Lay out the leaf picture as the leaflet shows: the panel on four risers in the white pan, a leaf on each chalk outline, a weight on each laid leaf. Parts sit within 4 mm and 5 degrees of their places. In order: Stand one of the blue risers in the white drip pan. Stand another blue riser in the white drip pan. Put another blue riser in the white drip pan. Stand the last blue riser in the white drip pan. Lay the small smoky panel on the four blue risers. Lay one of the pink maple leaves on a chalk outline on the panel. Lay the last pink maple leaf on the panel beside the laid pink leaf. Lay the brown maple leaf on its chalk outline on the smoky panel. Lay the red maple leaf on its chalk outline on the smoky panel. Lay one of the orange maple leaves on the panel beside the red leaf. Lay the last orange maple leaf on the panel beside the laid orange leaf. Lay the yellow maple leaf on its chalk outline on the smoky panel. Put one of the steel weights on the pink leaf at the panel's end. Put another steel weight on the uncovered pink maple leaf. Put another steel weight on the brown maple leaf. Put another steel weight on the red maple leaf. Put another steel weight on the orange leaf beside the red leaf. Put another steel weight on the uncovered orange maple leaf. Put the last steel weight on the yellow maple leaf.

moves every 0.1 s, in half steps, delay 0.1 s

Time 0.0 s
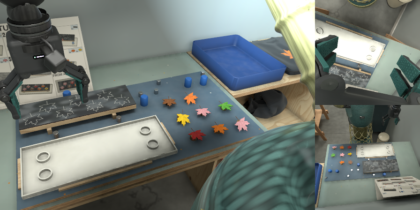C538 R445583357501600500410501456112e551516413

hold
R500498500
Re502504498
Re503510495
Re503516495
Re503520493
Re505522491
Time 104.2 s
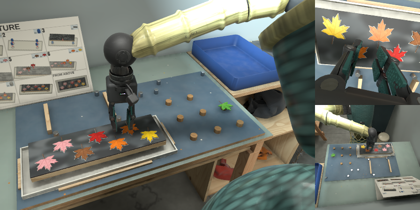C538 R468635404497600502403497477034e580541422

R395504513534490511500
R395504513534490511500e399468458
R397504513536492511500e396470452
R394504511536492511500e398480452
R397504513534490509500e402488449
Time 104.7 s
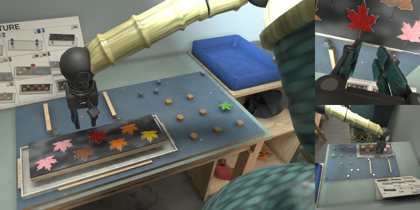C538 R439636407487594533405498468034e551534411

R407510513532490510500e408494452
R422518509527492508500
R454526504517496506500
R482528503
R498516502
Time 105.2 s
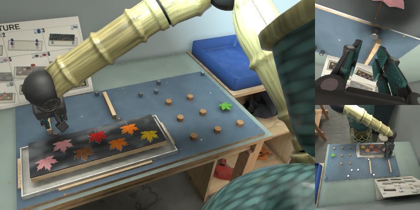C538 R419641409480583551407501462034e534535403

R500506500
hold
R500500500
hold
hold
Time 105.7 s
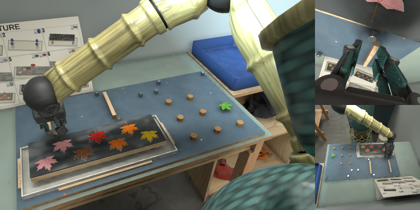C538 R419643410479583552407500462034e533535403

R500508498
R498516498
R498524500
R498526500500498502500
R500522498
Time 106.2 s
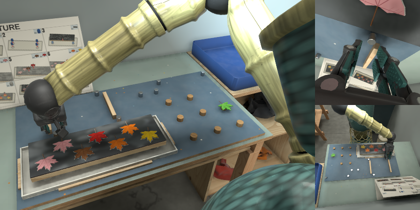C538 R419647410479583552408500462034e532538404

R500514498
R500506500
hold
R502498500500500500476
hold
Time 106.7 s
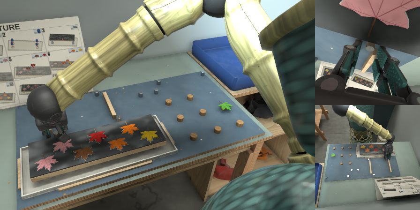C538 R419649410478583552408500461034e531538404

R500500500
hold
hold
hold
R500488500
R500470498
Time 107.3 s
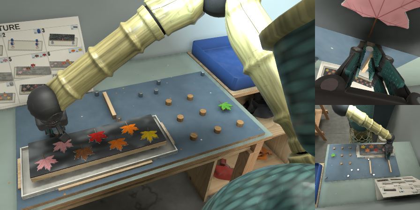C538 R419649409478583552408500461017e532538404

R500444486
R504430469
R508438442
R511456420500502498500
R513478405
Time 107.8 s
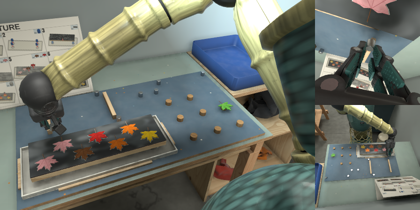C538 R420634400478583552408500461017e535528398

R514492401
R513498405
R512502415
R508512444
R503520475
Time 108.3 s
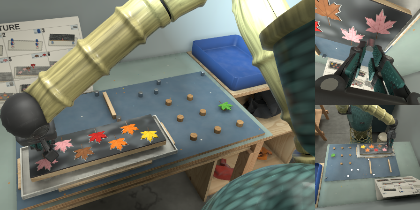C538 R424632375479583552408500462017e529523388

R501516492
hold
hold
hold
R498504502
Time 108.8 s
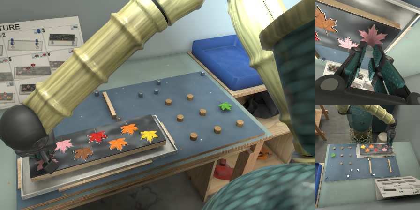C538 R424635373479583552408500462017e528524388

R498506500
R498506500
R500506500500500500511
hold
hold
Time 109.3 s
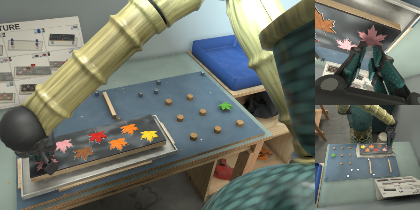C538 R423636374479583552408500462020e527524388

hold
hold
hold
R500486500
R503474504
R517464522
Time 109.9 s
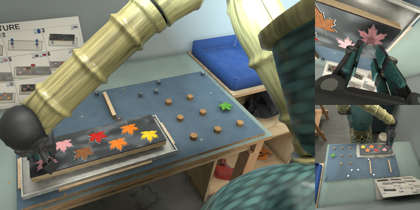C538 R424634374479583552408500462028e529523388

R532462542500500500506
R549480560
R557504573
R559518576
R559518576
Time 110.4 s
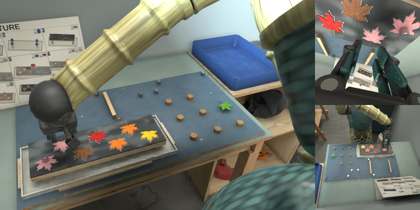C538 R437631391479583552408500462034e546522398

R561516576
R562516578
R559516576
R559516574
R559516576
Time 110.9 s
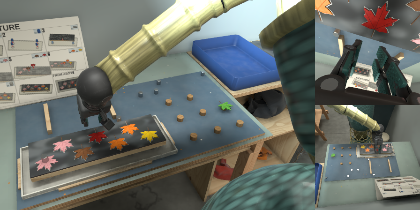C538 R454636412479583552408500462034e566525408

R559516576
R557518571
R547518562
R530520540
R512520516e512518514
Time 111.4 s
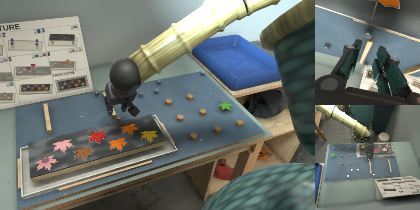C538 R467641430479583552408500462034e581529415

R503514504e503512510
Re500502502
hold
hold
R500500498500492500500
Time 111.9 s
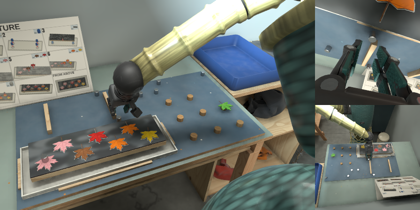C538 R468643431479583552408500462034e581531416

R498502498500482500500
R498504500500476500500
R498506500500470500500
R498508498500468500500
R498508498500468502500
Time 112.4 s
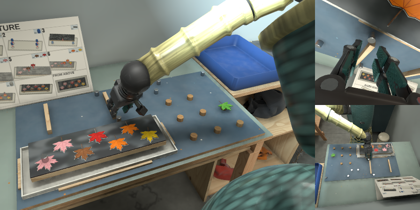C538 R467644431468583545419501441034e588534418

R498514498500472502500
R498520498500480500500
R498520500500490500500
R500516500500496500500
hold
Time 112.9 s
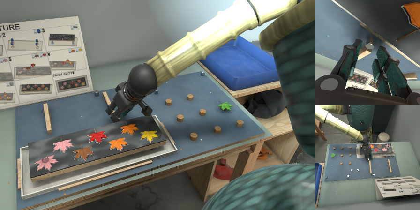C538 R467649431461583540430501429034e591538421

R500502498
hold
R498500500500500500476
hold
hold
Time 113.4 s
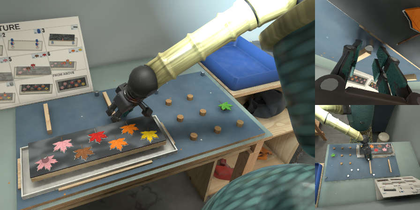C538 R467649431460583540430500429022e591538421

hold
hold
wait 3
R500488498
R497472496e511490494
R490452487
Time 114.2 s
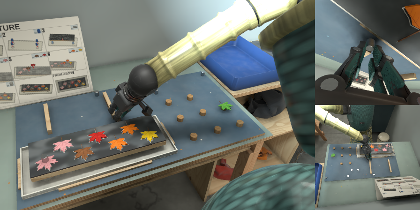C538 R467646430460583540430500429017e592537420

R480440477
R462446457
R445462439
R436478432
R435484428498500500500
